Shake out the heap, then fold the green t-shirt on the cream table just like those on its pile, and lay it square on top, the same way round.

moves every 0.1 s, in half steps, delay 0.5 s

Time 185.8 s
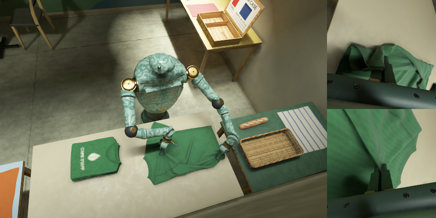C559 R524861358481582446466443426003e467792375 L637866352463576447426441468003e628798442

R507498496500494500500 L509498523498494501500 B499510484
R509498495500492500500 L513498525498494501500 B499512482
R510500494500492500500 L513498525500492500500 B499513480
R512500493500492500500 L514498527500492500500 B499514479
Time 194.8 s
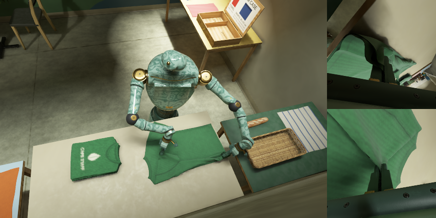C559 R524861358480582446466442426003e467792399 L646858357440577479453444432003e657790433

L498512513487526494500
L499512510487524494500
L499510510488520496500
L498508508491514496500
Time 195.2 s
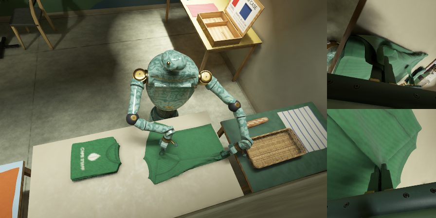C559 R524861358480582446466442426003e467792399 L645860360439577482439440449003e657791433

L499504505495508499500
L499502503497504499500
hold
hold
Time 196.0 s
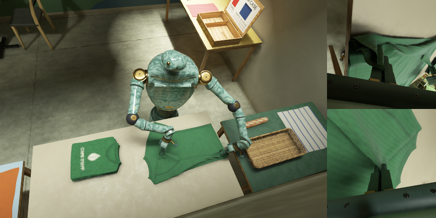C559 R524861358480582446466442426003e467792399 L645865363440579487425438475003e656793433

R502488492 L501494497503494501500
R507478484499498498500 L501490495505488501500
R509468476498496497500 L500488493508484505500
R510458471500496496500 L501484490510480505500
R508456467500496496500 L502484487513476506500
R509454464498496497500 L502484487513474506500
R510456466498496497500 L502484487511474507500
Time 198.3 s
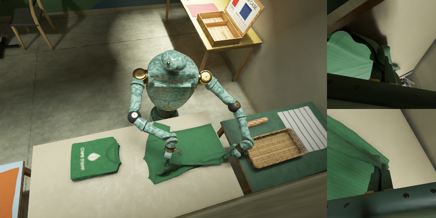C559 R533834329496580440469442424003e471780395 L647856351440574471479449416003e656791432

R508494467488496491500 L504500484509474511500
R508494467488496491500 L504500484509474511500
R508494467489494493500 L504500484511474510500
R508494467489494493500 L502500485511474510500
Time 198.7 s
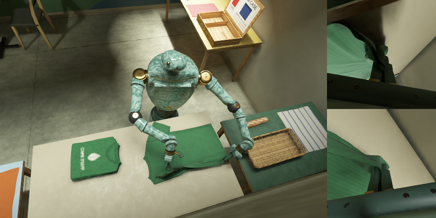C559 R535833321502576435469439428003e473781395 L647856348440571464499455411003e655792431

R508494467489496493500 L502500485508474509500
R507494468489496493500 L502502485508474509500
R507494468489494493500 L505502485509474511500
R507496468490494492500 L504502484509474511500
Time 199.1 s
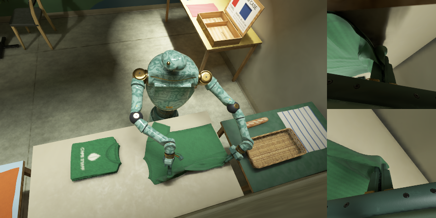C559 R537832315508571430467435431003e474782396 L648856345441569459517461410003e654793431

R506496471490496492500 L502502485508476509500
R506496475491496493500 L503502486507480508500
R504496484492498495500 L505500492504486507500
R501498490 L502500496502492503500
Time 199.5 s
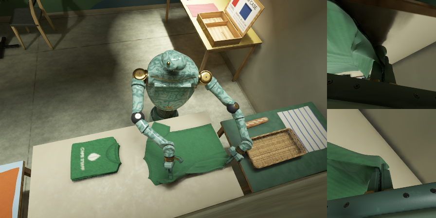C559 R539831308514565425466432435003e477783396 L648856341445568453537469412003e654794431

R501498497497500499500e503494498 L500500500501496502500
hold
L500498500
hold
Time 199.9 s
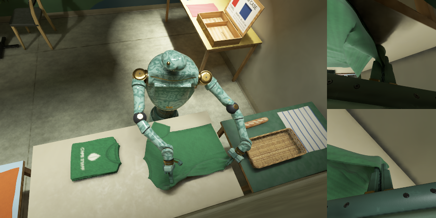C559 R540830300521558421465429439003e480785396 L649857338449568447555479419003e653795430

hold
hold
hold
hold
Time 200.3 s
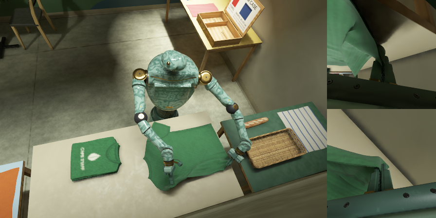C559 R541830299521556420464428440003e481784396 L650857337449567446559481421003e653795430

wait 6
R500496500 L502496499500498500500
R499494498499500498500 L502492496498496501500
R498490497 L505484490498492504500
R497486495498500497500 L508480486499488505500
R498484492496502498500 L509476483499486505500
R498484492496502498500 L509476483497486507500
R499486494498502497500 L509476483497488507500
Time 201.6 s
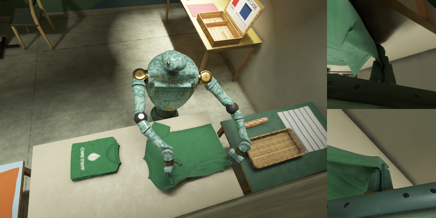C559 R541829299522556420464428440003e481784396 L650857337450567445559481422003e653795430

R497486495498502497500 L508478486498488504500
R498488497 L505484490498490504500
R499492498 L505490492499494503500
L502494496
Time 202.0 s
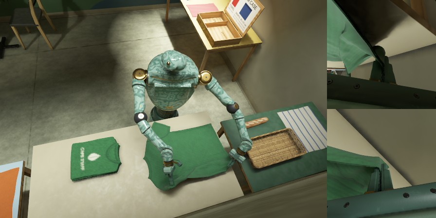C559 R540827297522554419463428441003e481783396 L652853333452564440566482427003e654794430

L500496500500498500500
hold
hold
hold
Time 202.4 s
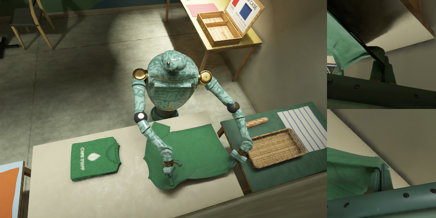C559 R540825296522553418461428443003e481782396 L653849331455562436572483433003e655793431

L500500500
hold
hold
hold
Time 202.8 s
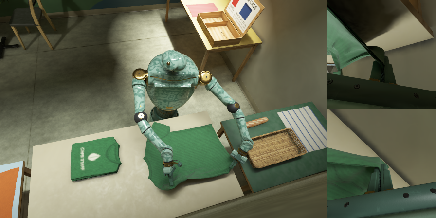C559 R540825296522553418461428443003e481782396 L653848330455562435573484434003e655793431

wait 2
R500502500 L501502502499502498500
R500508500 L499506503498506497500
R501520502 L499512503498510492500
R501528502e515502502 L499518503496512486500
R501532502499500503500 L500522504494516483500
R504532502 L499524505496520481500
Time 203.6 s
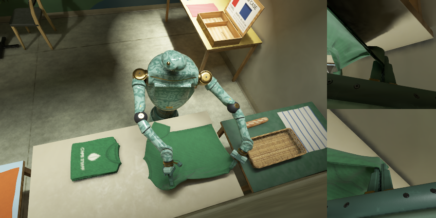C559 R540825296522553418461428443003e481782396 L653849330455562435573484434003e654793431

R502532503501500502500 L498520508495520480500
R501524502501500502500 L498514508493520481500
R500512504503502505500 L499508510494522483500
R502504508504502507500 L497504511495524484500
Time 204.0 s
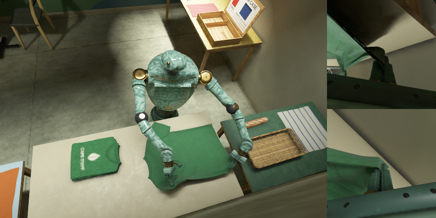C559 R540829296522553418461428442003e483784396 L653851330455563437567478430003e653794429

R501498513507504508500 L497500514495526487500
R497496523510504508500 L494496517496526489500
R492492530511504510500 L493496523497526490500
R489492537511504510500 L492496526497526490500
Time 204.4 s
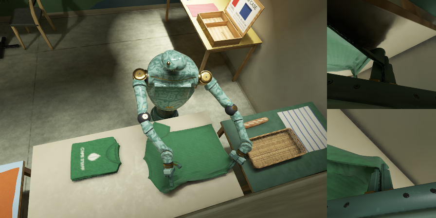C559 R541835296521554419462428442003e487786397 L653856332455567441553467422003e650795427

R490492541511504510500 L490496527494528490500
R489492544511504510500 L491496528494528490500
R490494546511504510500 L492496530497526490500
R490494546511504510500 L491496528497526490500
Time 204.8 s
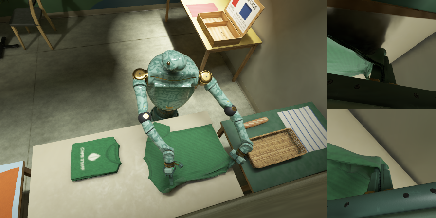C559 R541836299516559421465429439003e487785397 L652856334451569447534459415003e648794425

R489496544511504510500 L492498526494526490500
R490498541510504508500 L493498523494526490500
R489504539509504507500 L495500522493526492500
R489506539509504507500 L492500519491524493500
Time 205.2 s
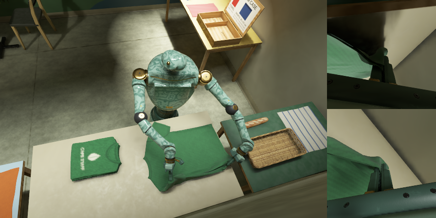C559 R539835307510566425469431435003e481782396 L651856340447571454514454412003e651793427

R490512541509504507500 L492502519491524493500
R490514541508504505500e490494499 L494504517490524492500
R491518543509504504500 L494504517490524492500
R490520541508504505500 L494506517491524493500
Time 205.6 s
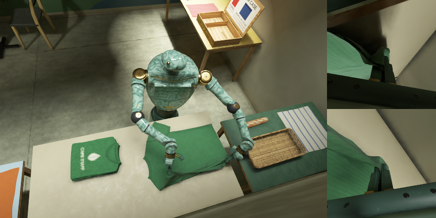C559 R536834316503571430471433431003e476780395 L649856345445574462494450413003e654792430

R490524541508504505500 L494506517491524493500
R490524541508504505500 L494506517491524493500
R490524541508504505500 L496506516490522492500
R490524541508504505500e494516501 L496506516489522493500
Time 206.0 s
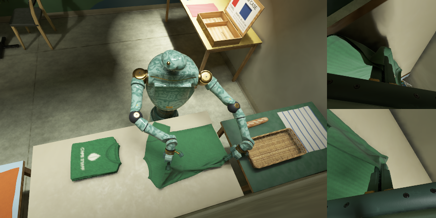C559 R534837325498575434472436428003e473779395 L648856349442575467476446419003e655791431

R490524538508504505500e495518503 L495506515490522495500
R491524536505504504500 L496506512492522495500
R492522533502504503500 L496506512492520495500
R491526536501504502500 L497508514492518495500
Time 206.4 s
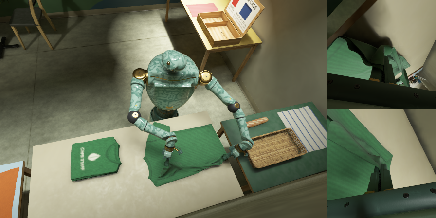C559 R532841333494578438472439426003e471780395 L647858352441576472460442429003e655792431

R493526535503504501500 L497508514492516495500
R492526533503504501500 L497506511492516495500
R492528533502504503500 L497508511491518496500
R492530533502504503500 L497508511491518496500
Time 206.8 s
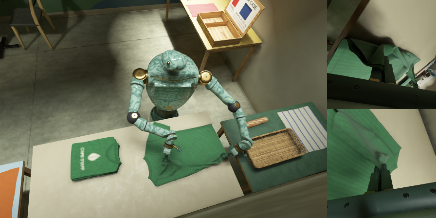C559 R530846340490581442472441424003e469783396 L646859355440576475448440439003e655792432

R492530530501504502500 L497510511492518495500
R492530530501504502500 L497510511492516495500
R493530527501504502500 L496508509492516495500
R496524524 L500506507492514495500
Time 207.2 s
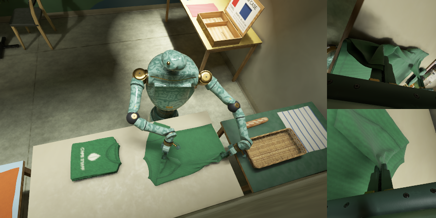C559 R528852348487581443470442424003e468785397 L645861357440577479438439451003e656792432

R496518516503502501500 L499504505496510498500
R497512511 L499502505497506499500
hold
R499500503
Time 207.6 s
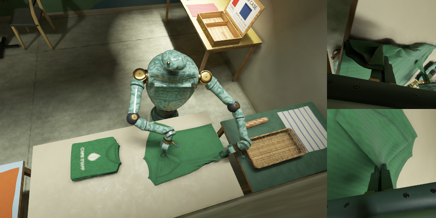C559 R526859355484581444469442424003e468789398 L644864359440578482430438463003e655793432

hold
L500500500
hold
hold
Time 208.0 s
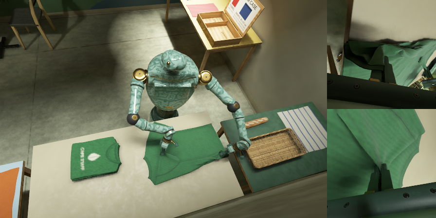C559 R525863358483582445468443424003e468791398 L644865361440579484427438471003e655793433

hold
R500504507 L504500502
R497512514 L507500503
R497516518 L508502505
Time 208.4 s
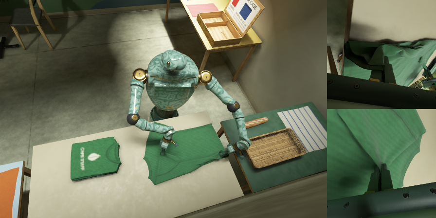C559 R525863358483582446468443424003e468792398 L644865361440579484427438471003e655793433

R498514515500500500521 L508502505500500500521
R499508510
L501500502
hold
hold
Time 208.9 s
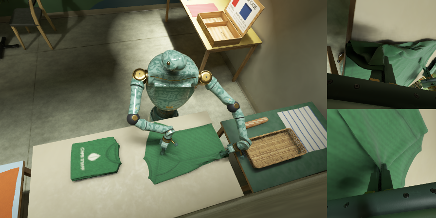C559 R525865360483582446468443424003e468792399 L645865361440579484427438471003e655794433

hold
R499498503 L501498502
R500492504 L505492501
R501486509 L511486503
R504478514 L515480505
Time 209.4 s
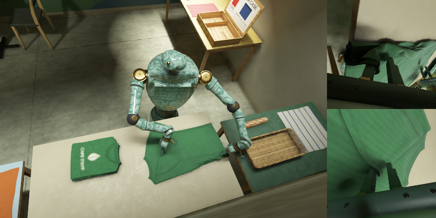C559 R525867362483582446468443424024e468794399 L646866361440579484427438471024e655794432

R506474517 L517476506
R508470521 L520470507
R508466521 L523466507
R508460525 L527462507
R509458527 L531460509
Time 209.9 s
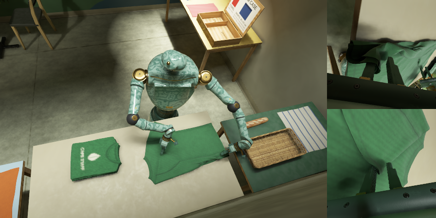C559 R525865363483582446468443424024e468793399 L648864362440579484427438471024e656793433

R510456529 L531458509
R510458529 L529460510
R506472517 L517472506
R501490506
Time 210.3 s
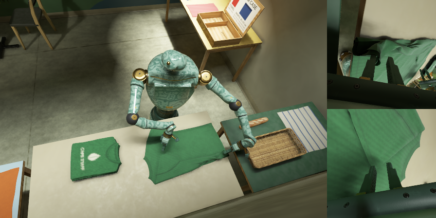C559 R527858367483582446468443424024e468790398 L652857363440579484427438471024e658790434

L500498500
hold
hold
hold
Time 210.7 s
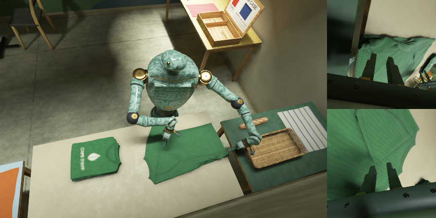C559 R529849373483582445469443424024e468785397 L659849365440579484427438471024e660786436

hold
L498500501500500496503
L496500500499500491507
L491500501497502483500
L487502501496502477506
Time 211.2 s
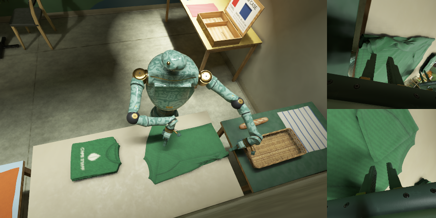C559 R528849373482582446468443424024e469784396 L659849365440578484427438471024e661785436

L484502500496500470500
L481502500494500466507e520474530
L481504500493502465500
L480504498493502465506
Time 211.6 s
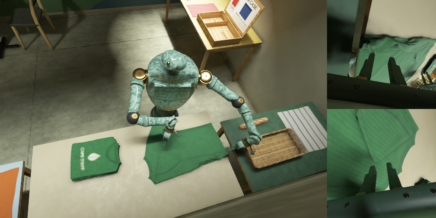C559 R528849373482582446468443424024e469784396 L658849365444581484424442471031e662785437

L479504496496502465500
L479504496497502467508
L478512499509500472500
L478520502522500478505
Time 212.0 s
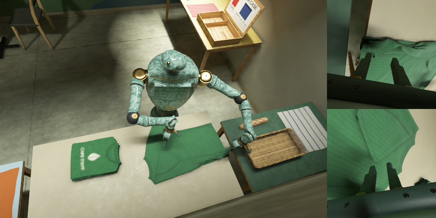C559 R528849373482582446468443424024e469784396 L655850364463591481412459474044e666781443

L478524502526500482500
L480526502524500486500
L486522504517498490500
L490514503510500494500
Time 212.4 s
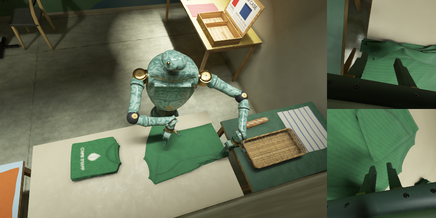C559 R528849373482582446468443424024e469784396 L651852364487597479405482476058e667778445

L496504500505500497500
L498500501502500499503
hold
hold
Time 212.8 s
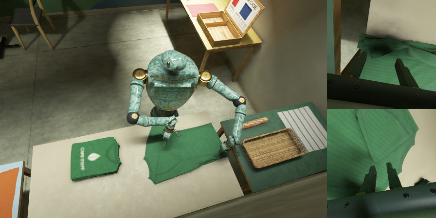C559 R528849373482582446468443424024e469784396 L647856364498600495404496474063e661779435

hold
hold
L504508507500504500497
L509518511501508502495
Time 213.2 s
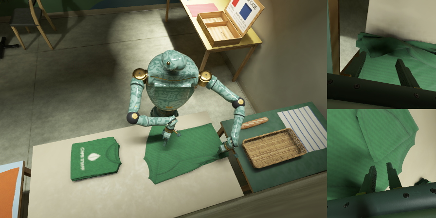C559 R528849373482582446468443424024e469784396 L646858364501600500404501473066e659779431

L511522514501510502500
L511522514500508500497
L511520514500508500500
L510520513500508500500
L507512508500506500500
hold
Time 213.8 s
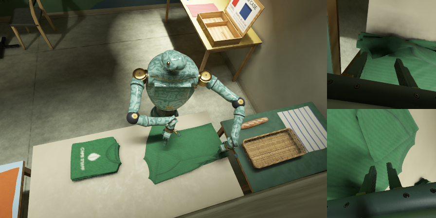C559 R528849373482582446468443424024e469784396 L647861366500600500403500477061e659780432

hold
hold
hold
hold
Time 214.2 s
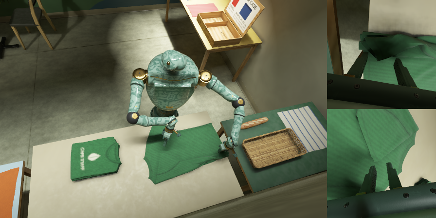C559 R528849373482582446468443424024e469784396 L649865368500600500402500482058e660782434

L500500500
L500502500
L499506503
L499508503
L501508502
L500510500
L498510501
L500510500
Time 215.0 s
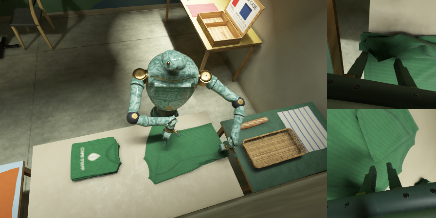C559 R528849373482582446468443424024e469784396 L649865368500600500401500484058e660782434

L501510502
L501512502
L498510501
L498508501
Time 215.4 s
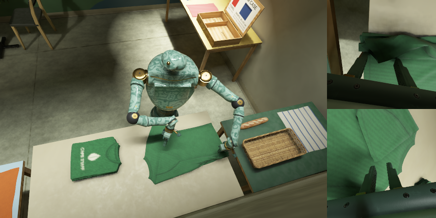C559 R528849373482582446468443424024e469784396 L649867368500600500401500484058e660783433

L500506500
L500504500
hold
hold
